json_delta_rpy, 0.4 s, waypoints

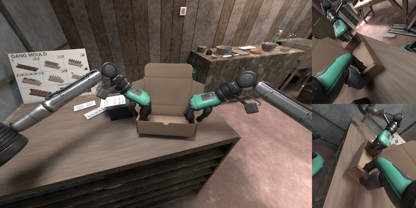R 483 -109 69, 3 13 -99, 1 99 13, 5, tips 15 37 123, 25 56 126, 7 57 126, -10 43 56, -22 42 50. L 489 105 69, 0 1 -100, 0 100 1, 5, tips 16 -29 123, 25 -49 125, 6 -49 125, -10 -43 56, -22 -42 51. Base. Head 6 32. Camera 146 6 422, 77 9 -63, 10 -100 -2

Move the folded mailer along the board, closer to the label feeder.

{"right": {"position": {"x": 0.6, "y": 2.4, "z": -6.2}, "grip": 0.00, "thumb": {"thumb_x": 0.9, "thumb_y": 9.3, "thumb_z": -3.0}, "index": {"index_x": -4.0, "index_y": -12.0, "index_z": -4.0}, "middle": {"middle_x": -0.8, "middle_y": -8.4, "middle_z": -3.8}, "ring": {"ring_x": -0.1, "ring_y": 0.1, "ring_z": 0.0}, "little": {"little_x": 0.4, "little_y": 0.0, "little_z": 0.0}}, "left": {"position": {"x": 0.6, "y": 2.3, "z": -7.0}, "rotation": {"roll": -0.1, "pitch": 0.0, "yaw": 0.0}, "grip": 0.00, "thumb": {"thumb_x": 1.7, "thumb_y": -7.3, "thumb_z": -1.9}, "index": {"index_x": -3.4, "index_y": 9.0, "index_z": -3.2}, "middle": {"middle_x": -0.6, "middle_y": 6.7, "middle_z": -3.7}, "ring": {"ring_x": -0.5, "ring_y": 0.5, "ring_z": 0.6}, "little": {"little_x": 0.7, "little_y": 0.8, "little_z": 0.7}}, "base": {"forward": 0.0, "left": 0.4, "turn_left": 0.0}, "head": {"pan": -0.1, "tilt": 0.0}}
